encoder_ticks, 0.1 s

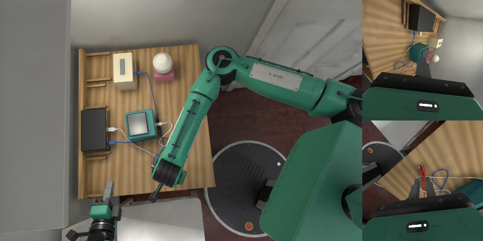R joints 82 -2 -93 93 82 -88 -3, 450 156 73, 0 -1 -100, 99 16 0, 17. L joints 46 71 -44 113 102 -46 62, 594 288 205, 47 -68 -56, 32 -46 83, 0. Torso joints 561. Base. Camera 415 135 977, 11 -19 -98, -87 -50 0
2978,2021,985,3106,2976,1047,2012,17,2573,2857,1548,3331,3212,1523,2755,0,561,0,0,2048

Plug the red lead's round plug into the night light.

2959,2005,972,3091,2958,1063,1993,17,2571,2862,1551,3331,3221,1521,2748,0,561,0,0,2048
